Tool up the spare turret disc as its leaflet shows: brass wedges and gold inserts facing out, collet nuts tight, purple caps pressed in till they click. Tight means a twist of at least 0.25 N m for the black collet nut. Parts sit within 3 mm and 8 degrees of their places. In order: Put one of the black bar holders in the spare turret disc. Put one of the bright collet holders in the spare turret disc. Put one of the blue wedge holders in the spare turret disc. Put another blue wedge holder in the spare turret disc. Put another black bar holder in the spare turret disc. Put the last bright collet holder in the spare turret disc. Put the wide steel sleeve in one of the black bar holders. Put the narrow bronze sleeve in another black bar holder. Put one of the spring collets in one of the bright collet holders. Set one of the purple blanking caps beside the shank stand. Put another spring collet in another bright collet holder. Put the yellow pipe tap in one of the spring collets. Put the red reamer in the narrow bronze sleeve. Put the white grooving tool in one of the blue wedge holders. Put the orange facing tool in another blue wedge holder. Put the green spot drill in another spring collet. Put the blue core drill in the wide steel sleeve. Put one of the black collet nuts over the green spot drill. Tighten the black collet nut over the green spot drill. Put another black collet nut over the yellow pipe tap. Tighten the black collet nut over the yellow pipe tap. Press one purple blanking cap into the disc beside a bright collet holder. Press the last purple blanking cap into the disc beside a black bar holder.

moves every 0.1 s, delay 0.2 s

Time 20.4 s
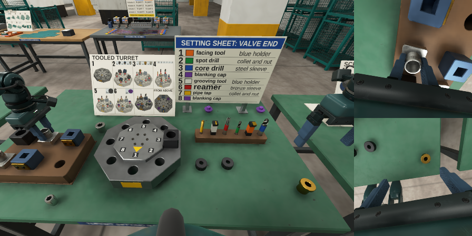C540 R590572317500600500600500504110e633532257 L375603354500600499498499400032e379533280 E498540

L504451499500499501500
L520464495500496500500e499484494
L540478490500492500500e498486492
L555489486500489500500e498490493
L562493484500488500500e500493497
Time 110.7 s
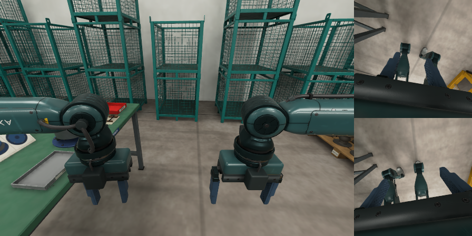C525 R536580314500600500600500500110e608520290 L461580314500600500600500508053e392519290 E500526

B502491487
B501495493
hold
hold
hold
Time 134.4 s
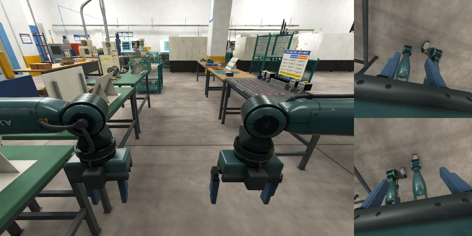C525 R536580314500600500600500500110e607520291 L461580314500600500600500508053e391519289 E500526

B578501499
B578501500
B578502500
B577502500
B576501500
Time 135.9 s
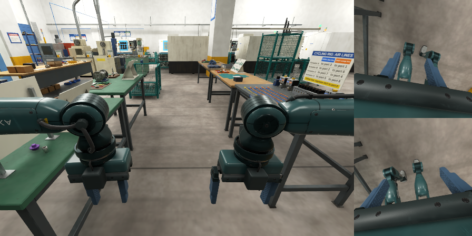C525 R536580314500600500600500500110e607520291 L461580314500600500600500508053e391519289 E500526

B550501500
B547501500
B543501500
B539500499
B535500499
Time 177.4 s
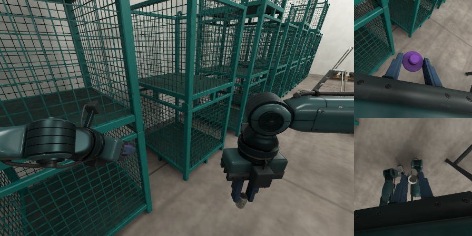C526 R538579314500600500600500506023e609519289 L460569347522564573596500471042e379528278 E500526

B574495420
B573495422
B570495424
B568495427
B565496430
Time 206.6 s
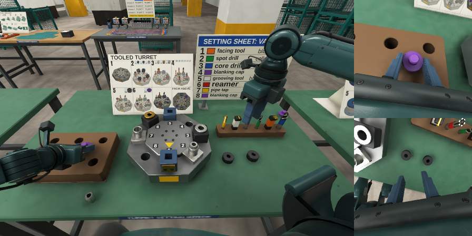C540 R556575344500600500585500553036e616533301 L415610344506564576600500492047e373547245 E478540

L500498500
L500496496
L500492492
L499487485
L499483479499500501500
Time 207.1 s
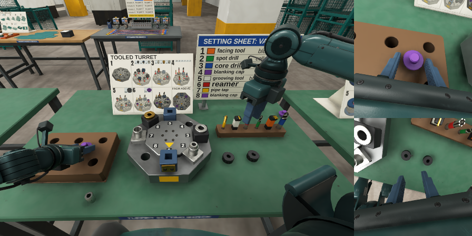C540 R556575344500600500585500553036e616533301 L415608343506564576600500492052e372546243 E478540

L502487474494499501500
Re500501500 L507494473488498501490e498482496
Re500501500 L512503472482498501500e502480508
L516509471478498501500e507481518
L518512470476497501500
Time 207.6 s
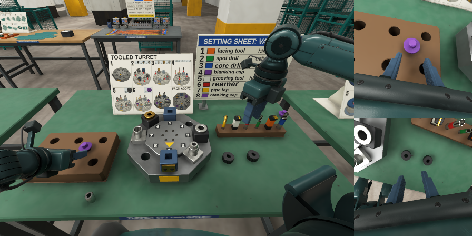C540 R556575344500600500585500553036e616534301 L417603330504575566600500495042e370538239 E478540

L519511470475497501500
L519510469475497501500
L518509469475497501500
L518509470475497500500
L517508472477498500500e513496523
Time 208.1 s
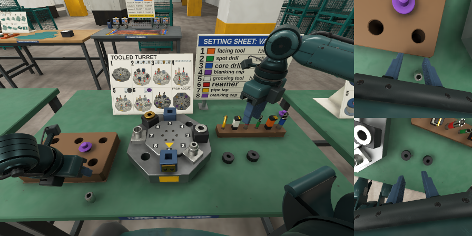C540 R556575344500600500585500553036e616534301 L427609314500596528600500500042e375533250 E478540

L514506478482498500500e511497519
L509503486488499500500
L504502493
L501501498498500500500
hold
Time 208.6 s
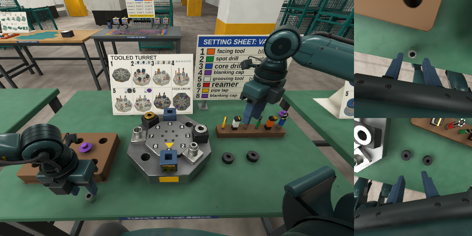C540 R556575344500600500585500553036e616534301 L433612304500600500600500503042e379532258 E478540

hold
L499509501
L498517502
L498520501
L499516501
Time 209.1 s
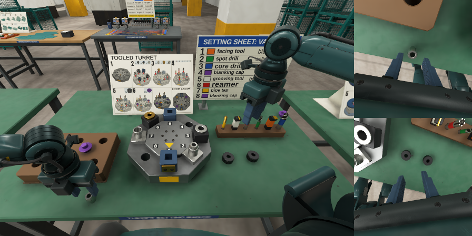C540 R556575344500600500585500553036e616534301 L433615304500600500600500503042e380534259 E478540

L500510500
hold
hold
L500500500501499500460
L500500500501500500460
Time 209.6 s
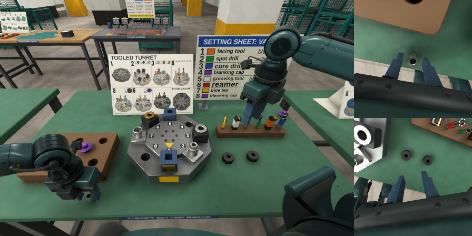C540 R556575344500600500585500553036e616534301 L433620304500600500600500503042e380537260 E478540

L500500500500500500460
L500500500500500500466
hold
hold
hold
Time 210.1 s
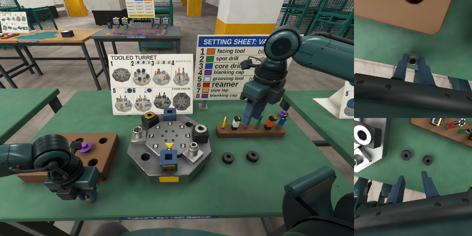C540 R556575344500600500585500553036e616534301 L433620304500600501600500503023e380537259 E478540

hold
L500495500
L500489500
L501480501
L503473504
L510470516e510482511
L520469529e519483523
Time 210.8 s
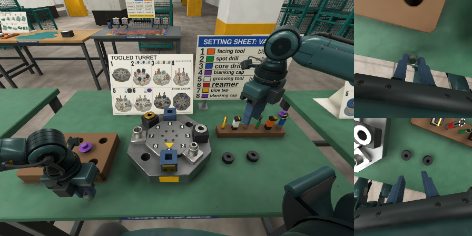C540 R556575344500600500585500553036e616534301 L433612305500600501600500503023e379533258 E478540

L527469538499500500500e527486531
L529469542
L529470543
L530470543
L530470543
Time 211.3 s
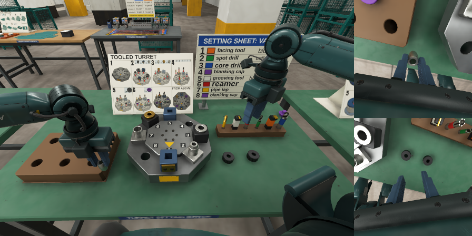C540 R556575344500600500585500553036e616534301 L446596324500600499600500503023e393525273 E478540

L530469543
L530470543
L528474541
L519490529
L510506515
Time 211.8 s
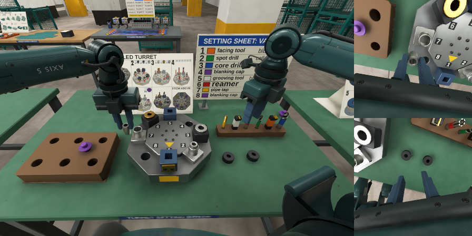C540 R556575344501600500585500553036e616534301 L461580347500600499600500503023e417522287 E478540

L502510506
hold
hold
hold
hold
hold
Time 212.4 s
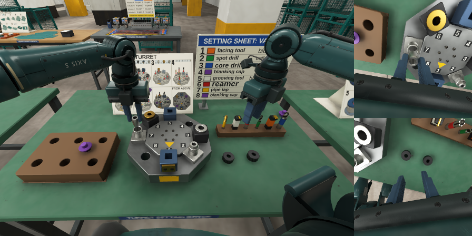C540 R556575344500600500585500553036e616534301 L464582351500600500600500503023e421524289 E478540

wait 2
L499504500
L499508501
L499512502
L499513501501500500500
L500515500
L500516500
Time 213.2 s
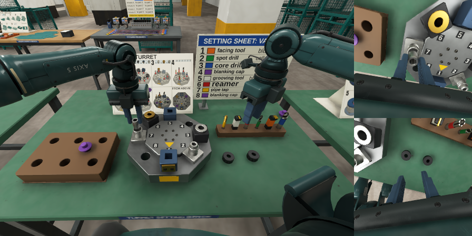C540 R556575344500600500585500553036e616534301 L463586351500600500600500503023e421526290 E478540

L500514500
L500511500
L499506500500500500500
hold
hold
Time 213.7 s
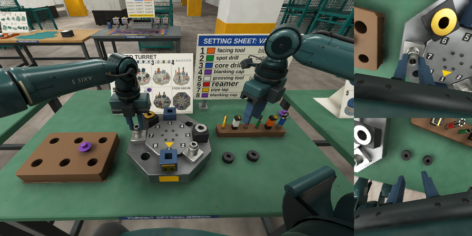C540 R556575344500600500585500553036e616534301 L463593351500600501600500503023e421529290 E478540

R499503506500500500494 L499500501500500500515
R498507513 L499499501500500500513
R497514526
R495520536e487493518 L501498500
R494524546501501500500e480490524 L501489500
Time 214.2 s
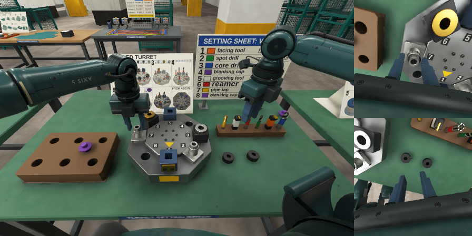C540 R555578349500600499585500553030e614533304 L463593352501600501600499503036e421529290 E478540

R493526550 L497479497
R494525549 L484477485
R494523542 L470482472
R495516531 L459488461
R497510519 L454492456e446488464
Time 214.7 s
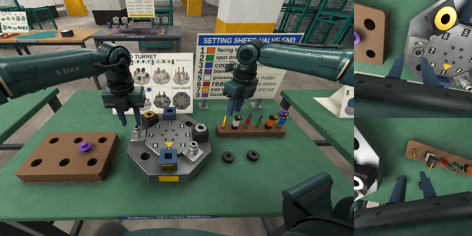C540 R552590373500600499585500552030e602530318 L457584345500600501600500503036e412523285 E478540

R499504509 L452494453e449489459
R500501503 L452495453
L452495453
R500500500 L451495453
L451495453
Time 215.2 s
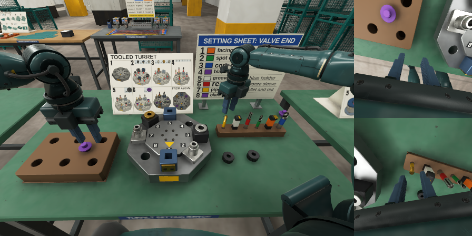C540 R551593378500600500585500552030e599530321 L433580322501600502600499503036e386519263 E478540

L451495453498500501500
L451494453
L451494453e480508438
L452494453
L452495454
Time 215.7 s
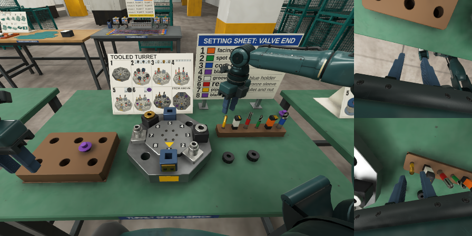C540 R551593378500600500585500552030e599530320 L407577297500600501600500504036e370523232 E478540

L455496456
L459496461
L470497471
L481498482
L490499491
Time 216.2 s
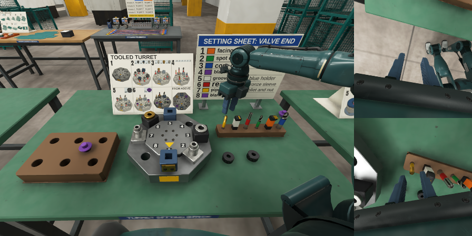C540 R551593378500600500585500552030e599530321 L386575276500600501600500504036e369532205 E478540

hold
hold
hold
R499508499
R498517498
R499523498
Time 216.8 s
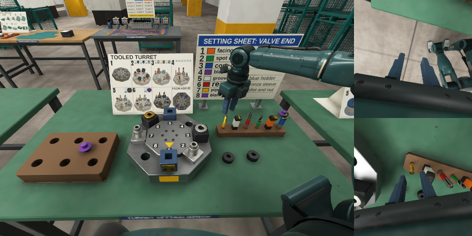C540 R551593378500600500585500552030e599531321 L384575274500600500600500503036e369533202 E478540

R499523499
R500523499
R500522500
R500517500
R500511500
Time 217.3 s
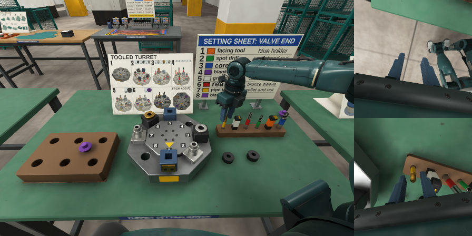C540 R551605377501600500585500552030e598535322 L384575274500600500600500503036e369533202 E478540

R500505500
hold
hold
R500500500500500501470
hold
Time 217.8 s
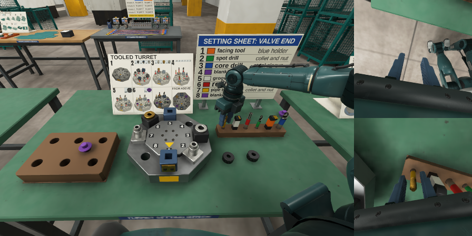C540 R551609378500600500585500552030e598536322 L384575274500600500600500503036e369533202 E478540

hold
hold
hold
hold
hold
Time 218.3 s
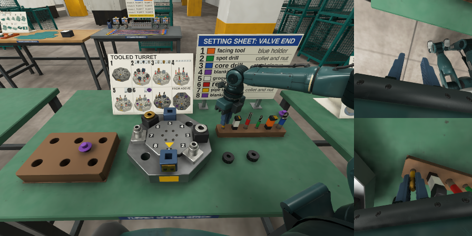C540 R551609378500600500585500552011e598536322 L384575274500600500600500503036e369533202 E478540

hold
R500495500
R500489500
R500479500e501492499
R500472500e501487498
R498468500e501488498
R494469498
R478474493
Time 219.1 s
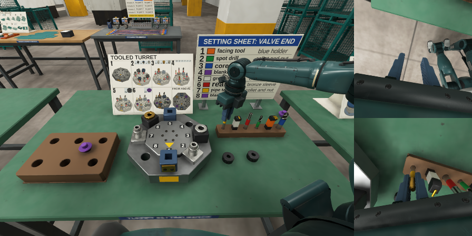C540 R551600378499600500585500552011e599531321 L384575274500600500600500503036e369533202 E478540

R460480488
R447484485
R442485484e470487517
R442486482e466486517
R442485482e463487516
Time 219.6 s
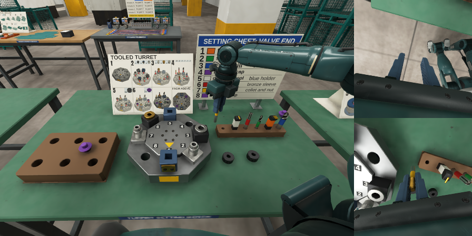C540 R533588372500600500585500552011e590527326 L384575274500600500600500503036e369533202 E478540

R442486482e460489515
R442486483e458489513
R442485483e455490511
R442485483e453489508
R441486483
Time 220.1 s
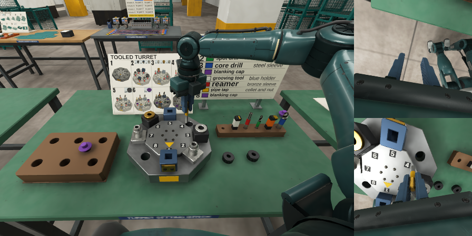C540 R502581363500600500585500552011e568520333 L384575274500600500600500503036e369533202 E478540

R442486483500500500500
R447487484
R454488486
R466492489e469495495
R479495493e481496496
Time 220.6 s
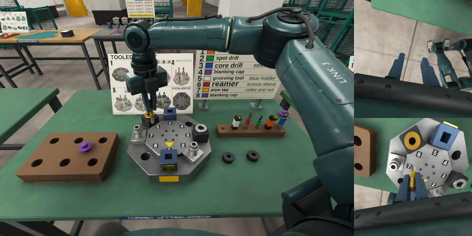C540 R473573354501600500586499552011e543517334 L384575274500600500600500503036e369533202 E478540

R491497498e492498498
Re497500500
hold
R500500500
hold
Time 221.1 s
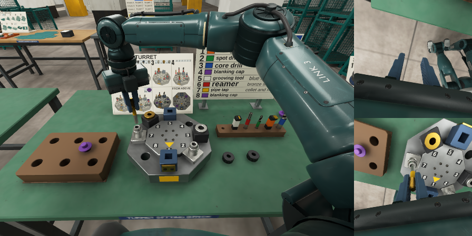C540 R465571352500600500585500552011e538516333 L384575274500600500600500503036e369533202 E478540

hold
hold
R501500501
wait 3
R499503498
R499507497501500501500
R499510497
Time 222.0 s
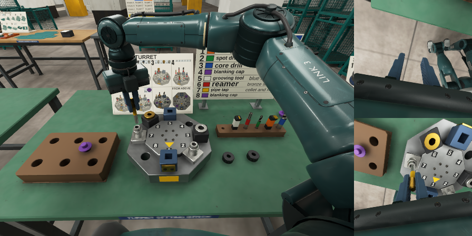C540 R465572352500600500585500552011e538516333 L384575274500600500600500503036e369533202 E478540

R500510499
R500512500
R500514500
R500515500
R500515500
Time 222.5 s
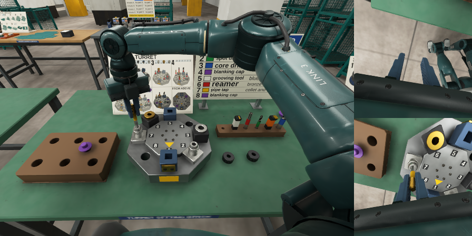C540 R465578351499600501585500552011e538519334 L384575274500600500600500503036e369533202 E478540

R500513500e499504501
R500509499e499500500
R500504499
hold
hold
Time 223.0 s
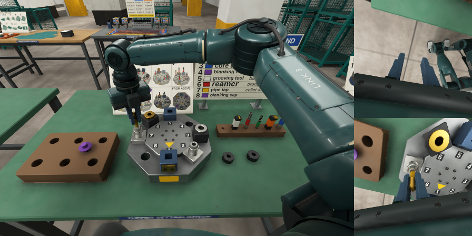C540 R465584351499600501585500552011e538521334 L384575274500600500600500503036e369533202 E478540

R500500500500500500514
R500500500500500500513
hold
hold
hold
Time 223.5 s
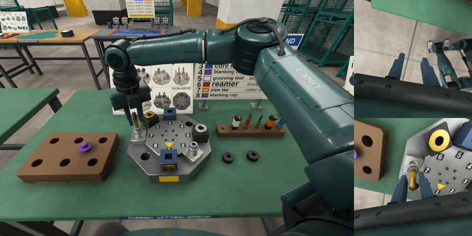C540 R465584351499600501585500552024e538521334 L384575274500600500600500503036e369533202 E478540

hold
R500499500
R500494500
R500486500
R500473500
R501464501
R505462502
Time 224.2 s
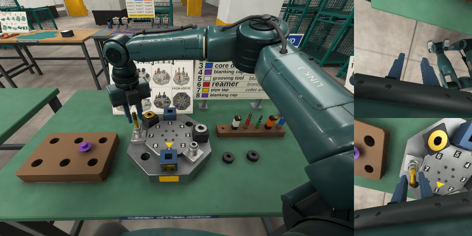C540 R465578351499600501585500552024e538518334 L384575274500600500600500503036e369533202 E478540

R513467503500499500510
R533484508500498500500e530491500
R552503512499497500500e548499502
R563513514499496500500e556507502
R564515515500496499500e557510498
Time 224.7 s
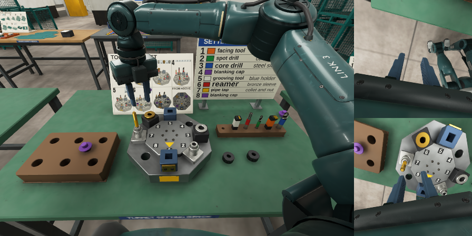C540 R478566354499600501584500554034e551513333 L384575274500600500600500503036e369533202 E478540

R563515514500496499500e554512494 L500500500
R563515514499496499500e552513490
R563515515499496500500e549513487
R563514515500496500500
R563514514500496499500
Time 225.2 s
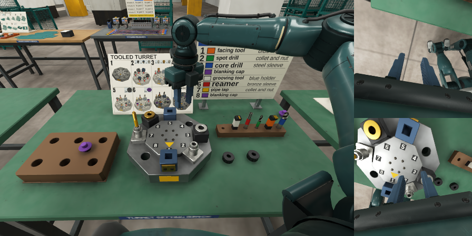C540 R511574362499600500580501560034e580519329 L384574274500600500600500503036e369533202 E478540

R563514514500496499500
R563514515500496499500
R564514515500496499500e532513478
R564514515500496499500e528511478
R562514515500496500500e524510479
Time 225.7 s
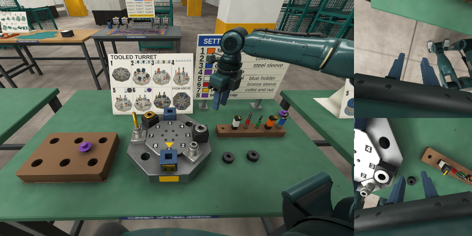C540 R545582370499600500575500566034e600528319 L384575274500600500600500503036e369533202 E478540

R559513514500496499500e518508483
R553512512500496499500
R539508509
R524505506500498500500
R511502503
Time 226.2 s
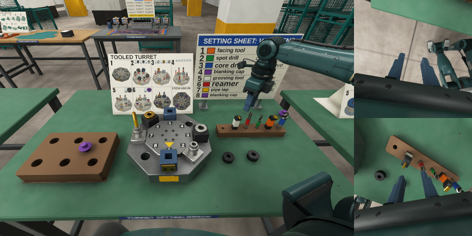C540 R573588376499600499570501571034e609532310 L384574274500600500600500503036e369533202 E478540

hold
hold
hold
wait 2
R499500500
hold
